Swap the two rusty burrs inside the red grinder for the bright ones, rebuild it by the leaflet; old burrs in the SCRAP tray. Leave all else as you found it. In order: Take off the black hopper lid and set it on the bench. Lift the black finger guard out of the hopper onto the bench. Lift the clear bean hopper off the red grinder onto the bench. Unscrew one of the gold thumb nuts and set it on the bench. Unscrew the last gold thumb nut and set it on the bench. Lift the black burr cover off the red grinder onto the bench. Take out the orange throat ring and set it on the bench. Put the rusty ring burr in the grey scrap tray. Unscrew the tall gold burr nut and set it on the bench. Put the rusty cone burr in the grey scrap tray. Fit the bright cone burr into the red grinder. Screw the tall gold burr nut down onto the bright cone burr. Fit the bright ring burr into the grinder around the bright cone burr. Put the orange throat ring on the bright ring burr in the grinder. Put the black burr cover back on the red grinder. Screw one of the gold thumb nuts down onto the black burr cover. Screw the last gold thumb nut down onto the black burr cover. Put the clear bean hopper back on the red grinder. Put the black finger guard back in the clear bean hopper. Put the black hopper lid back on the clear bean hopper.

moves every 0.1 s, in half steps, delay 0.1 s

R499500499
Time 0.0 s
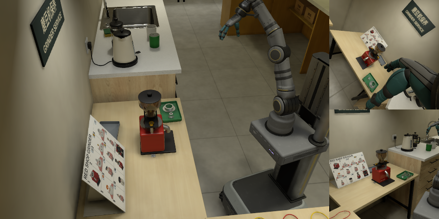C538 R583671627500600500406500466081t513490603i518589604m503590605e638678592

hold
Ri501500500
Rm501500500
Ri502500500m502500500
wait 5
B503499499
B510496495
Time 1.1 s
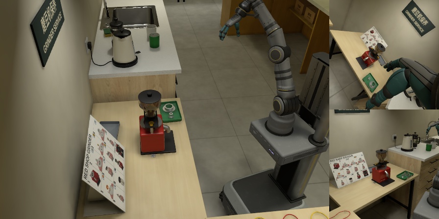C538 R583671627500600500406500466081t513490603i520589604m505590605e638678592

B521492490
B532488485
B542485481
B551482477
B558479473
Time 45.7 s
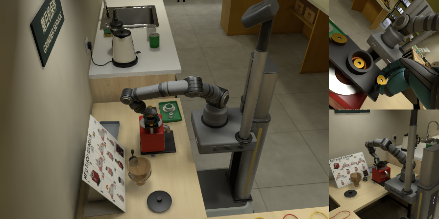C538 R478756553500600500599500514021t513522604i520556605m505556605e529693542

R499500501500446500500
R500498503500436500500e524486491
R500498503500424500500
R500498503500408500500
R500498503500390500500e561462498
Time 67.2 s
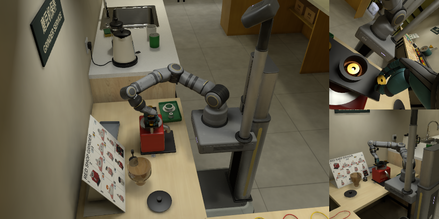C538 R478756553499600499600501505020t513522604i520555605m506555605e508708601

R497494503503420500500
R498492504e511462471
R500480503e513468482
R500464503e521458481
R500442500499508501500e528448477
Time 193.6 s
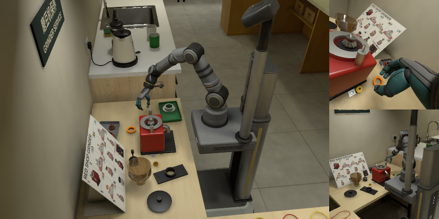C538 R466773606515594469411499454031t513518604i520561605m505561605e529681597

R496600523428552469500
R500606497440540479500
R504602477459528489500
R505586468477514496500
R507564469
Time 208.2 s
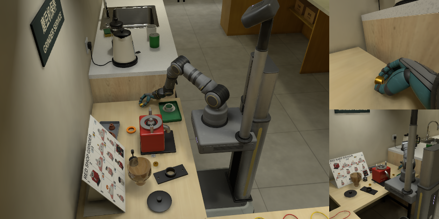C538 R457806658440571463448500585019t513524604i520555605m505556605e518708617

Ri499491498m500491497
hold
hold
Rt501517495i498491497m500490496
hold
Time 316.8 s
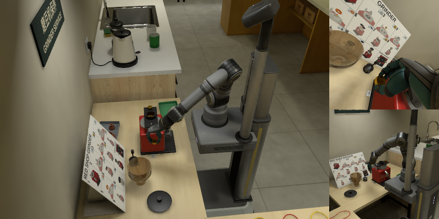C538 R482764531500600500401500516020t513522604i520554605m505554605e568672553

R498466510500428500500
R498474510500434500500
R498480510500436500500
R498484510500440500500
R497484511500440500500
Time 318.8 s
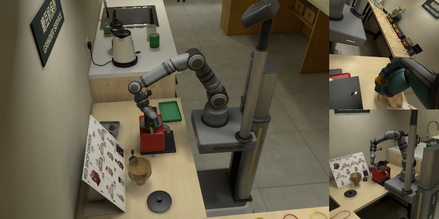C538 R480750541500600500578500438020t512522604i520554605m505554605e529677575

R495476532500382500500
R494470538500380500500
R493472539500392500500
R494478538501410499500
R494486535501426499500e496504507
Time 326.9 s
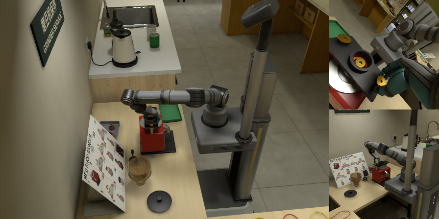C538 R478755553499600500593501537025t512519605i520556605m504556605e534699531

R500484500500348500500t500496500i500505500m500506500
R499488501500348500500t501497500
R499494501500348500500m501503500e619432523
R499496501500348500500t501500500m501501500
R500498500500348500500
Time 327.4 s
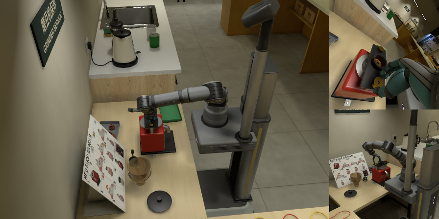C538 R478752554499600499513501599033t513516605i520562605m505562606e556687532

R500498500501348501500
R500498500501348501500
R500502500500350500500
R499504499500360500500
R499506499501372499500
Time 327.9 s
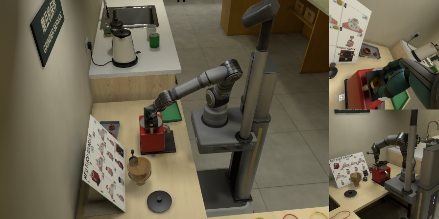C538 R478752554500600499419501558033t513516605i520562605m505562606e572671556

R499504499500384500500
R499502501500396500500
R497502503501404501500
R497500503501410501500
R497500503501410501500
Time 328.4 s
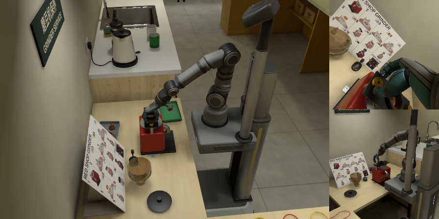C538 R478753553501600499401501484033t513516605i520562605m505562606e570667575

R499500501500408500500
R499498501499404501500
R497498500499390501500
R497498500499372501500
R497498500499358501500
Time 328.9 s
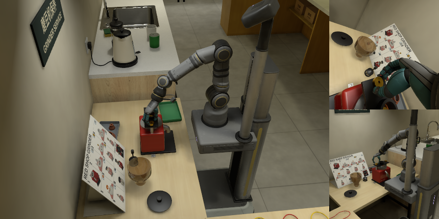C538 R479753553501600500434501425033t513516605i520562605m505562606e559667579

R497498503499350501500
R500500503499348501500
R501500501500348500500
R501500501500350500500
R501500501500350497500
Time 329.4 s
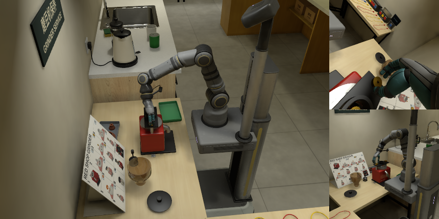C538 R478752553499600501534501406033t513516605i520562605m505562606e536674574

R500502503500350497500
R500504503500352497500
R500506503500370500500
R500508500500392500500e481520468
R501508501500412500500e492512477
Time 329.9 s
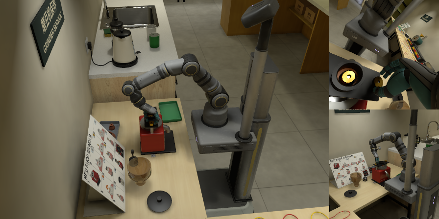C538 R478753553500600500598501480033t513516605i520562605m505562606e525682569

R501510501501420499500e487508509
R501512501501422499500e477510549
R500512503500422500500e466518578
R497508503499438501500e471520571
R497502500497462503500e481516547
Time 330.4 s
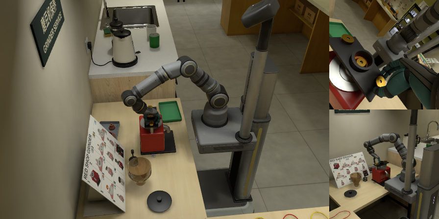C538 R479756554501600501593499537033t513516605i520562605m505562606e520685577

hold
R499498499
hold
hold
Rt500504500i500498500m500496500
Rt500506500i500496500m500494500
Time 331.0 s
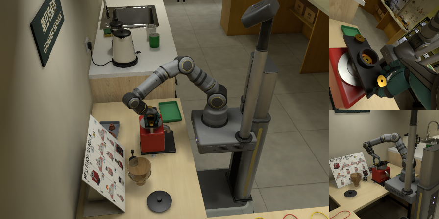C538 R478756553499600500588501547033t513516605i520562605m505562606e519686579

hold
Rt500505500i500496500m500494500
Rt500499500i500496501m500499500
Ri500496500
Rt500503499i500500499m500497499
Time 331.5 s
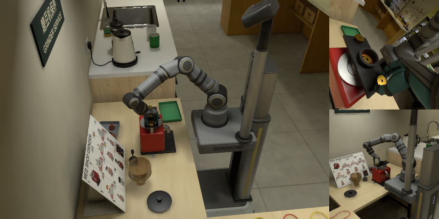C538 R478756553499600500588501547025t513520605i520557606m506557606e519686579

R500500500t501512497i500497498m500493497
Rt501518495i499494498m499490496
Ri499493499
R500498500500506500500
R500498500500532500500i499493498m500491497
R500500500500566500500t501516496
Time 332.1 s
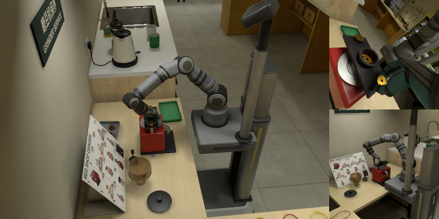C538 R478756553499600500590501544021t513522604i520556605m505555605e519686579

R500500500500604500500
R500500500500630500500
R500498500500646500500
R500500500499654499500
R500500500499656499500
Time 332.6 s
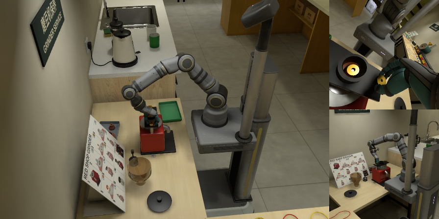C538 R478756553499600501591501459021t513522604i520555605m505555605e523683586

R500500500499656499500
R499498499500654500500
R499498499500654500500t502519494i499493498m500491496
R497498500499654501500t502522493i499492498m500490496
R497500500499656501500
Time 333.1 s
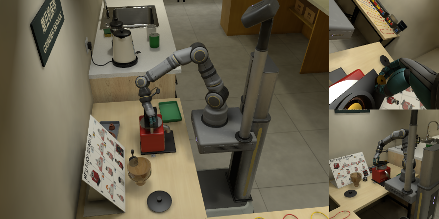C538 R478756553500600501504501400021t513522605i520555605m506555605e542672585

R499500501499656501500
R499500501500652500500
R499500501500640500500
R499498501499628501500e583500439
R497496500499620501500
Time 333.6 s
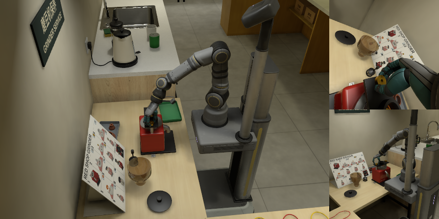C538 R478756553501600500415501447020t512522604i521555605m506555605e564667573

R497494500499616501500e567530372
R497496500499618501500i498491497m499488495
R497498500500624500500
R497502500501632499500e536648281
R499502501501642499500
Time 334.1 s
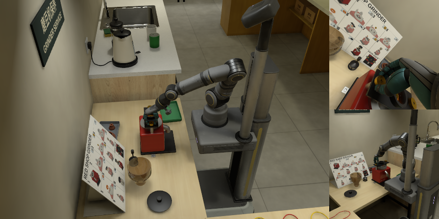C538 R478756553501600499404501529021t512522605i520555605m506555606e577681539

R499502501500650500500
R500500503500654500500t504522492
R500500503500656500500e403590443
R501500501500656500500e381546477
R501500501500656500500e370512504
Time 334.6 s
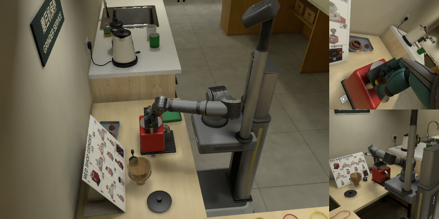C538 R478756553500600499480501598020t513522604i520555605m506555605e564708518

R500500500500656500500e363496523
R500498500500656500500e364482542
R500498500499656499500e372472559
R500498500499656499500e387466569
R500496500499644499500
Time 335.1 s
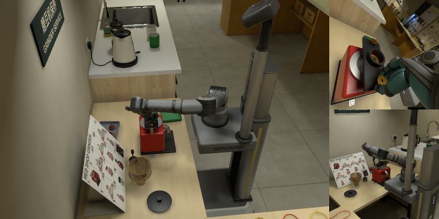C538 R478757553499600500579501561020t513522604i520554604m505554605e537705526

R500496500499624499500e437476556
R500496500497588500500
R500496500497550500500e482480528
hold
hold
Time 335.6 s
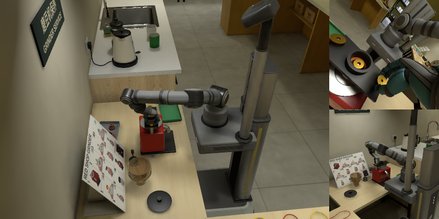C538 R478756553500600501600500506020t513522604i520554604m505555605e528702534

hold
R500496500499498501500t503521493i499493498m499490496
R500496500499496501500t501511497i499497499m500495498
R500494500499486501500t500499500i500501500m501500500
R500488500499444501500m501501500
R500482500499398501500t500499500i500501500m500502500
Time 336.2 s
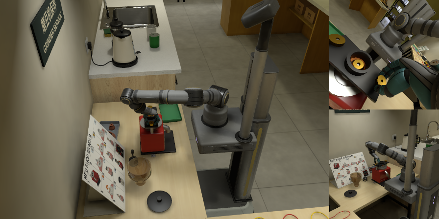C538 R478756553500600501599500513024t513520604i520556605m506556605e529701533

R499478501499362501500t500499500i500502500m500502500e576468473
R500476500500348500500t500497500i500503500m500503500e597454478
R500482500500344500500t500496500i500505500m500505500e611442490
R500488500500342500500t500497500e622434504
R497494500500342500500t500499500i500503501e624428527
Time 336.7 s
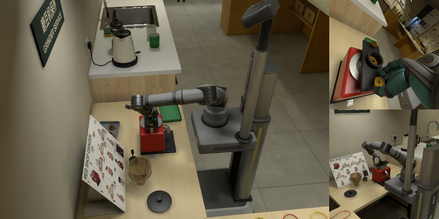C538 R478753554499600499541501591032t513516604i520561605m506561605e548692529

R497496500500342500500
R499498501500342500500
R500498500500342500500
R500500500500342500500
R500502500500346500500
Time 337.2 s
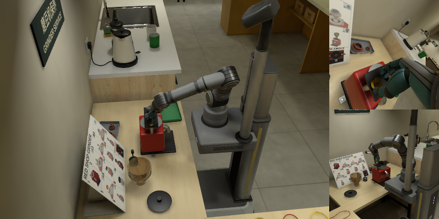C538 R478752553500600499435501576034t513516604i520562606m506562605e569676546

R500506500500362500500
R500506497500378500500
R500504497501390501500
R497502500501400501500
R497500503501408501500
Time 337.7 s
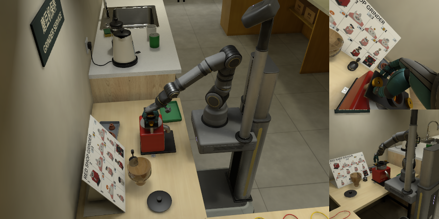C538 R478753553501600499400501497034t513516604i520562606m506562605e571668571

R497500506500412500500
R498500504500410500500
R499500501500400500500
R497498500500394503500
R496496498500380503500
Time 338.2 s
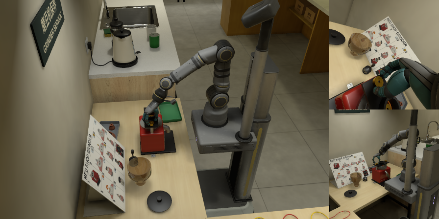C538 R479753553502600501423502436034t513516604i520562606m506562605e564667579

R496496501499366501500
R499498501499352501500
R499500501499346501500
R500502503497344500500
R501502501499344499500
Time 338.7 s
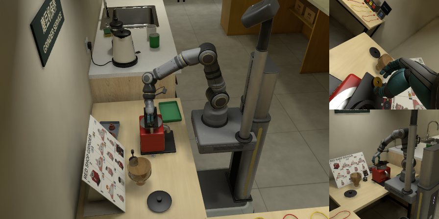C538 R478753553499600501514501401034t513516604i520562606m506562605e542671576

R503502503500344497500
R501504501501344499500
R500508503500344500500
R499512501500344500500
R499514501499360499500
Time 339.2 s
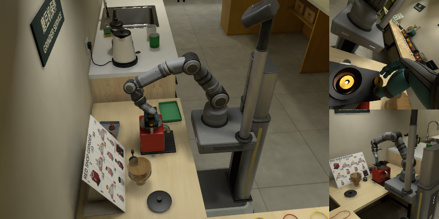C538 R478754553499600500595501469034t513516604i520562606m506562605e525681570

R501514501500384497500e479516489
R501512501501414499500e482510519
R499506501500448500500e488506531
R499502501
hold
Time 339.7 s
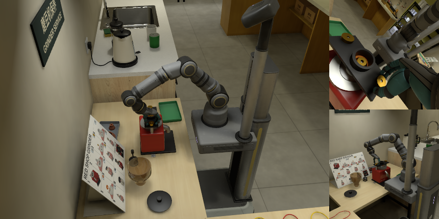C538 R478756553500600500596500528034t513516604i520562606m506562605e522684572

hold
hold
Rt500502500i500498500m500499500
Rt500506500i500494500m500495500
Ri500494500
Rt500505500i500494500m500495500
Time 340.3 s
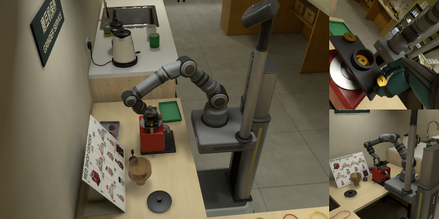C538 R478756553500600500596500528026t513520605i520557606m506559605e522684572

Rt500499500i500494500m500495500
Ri500498500m500495500
Rt500507499i499496499m500498499
Rt501517496i499493498m499495498
Rt502522493i498490496m499492496
R499500501500520500500t502519494
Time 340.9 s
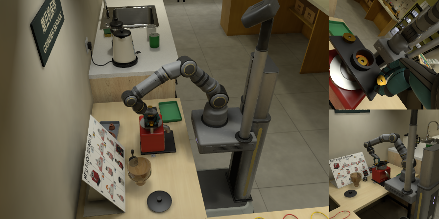C538 R478756553500600500596500528021t513522604i520555606m505556605e522684572

R500500500500550500500t502520494i498488497m500491497
R500500500500588500500i498488497m500491497
R500500500500620500500
R500500500500640500500t502521493i498488496
R500500500500650500500
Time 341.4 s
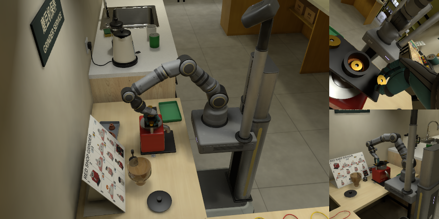C538 R478756553499600500598501479020t512522604i520554606m505555605e523682576

R500498500500652500500m500491496
R499498499500652500500t503522493i498488496m500490496
R499498499500652500500
R497500500499654501500
R497500500499654501500
